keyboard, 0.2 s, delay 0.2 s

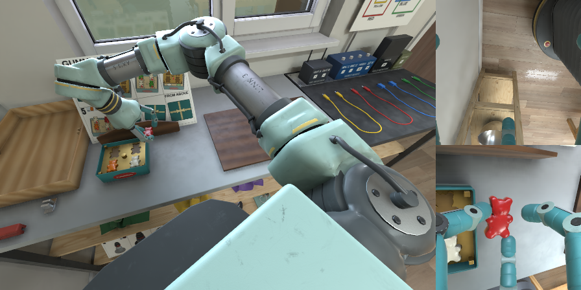R -232 417 413, 27 91 31, 96 -21 -21, 38, tips 0 -29 146, 21 12 145, -25 14 146. L -461 357 -179, 0 100 0, 58 0 82, 142, tips 0 82 147, 71 -41 147, -71 -41 147. Base. Head -37 50. Camera 525, 0 77 64, 100 0 0

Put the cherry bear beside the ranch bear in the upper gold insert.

R> a11 f6 s5 q1 x15
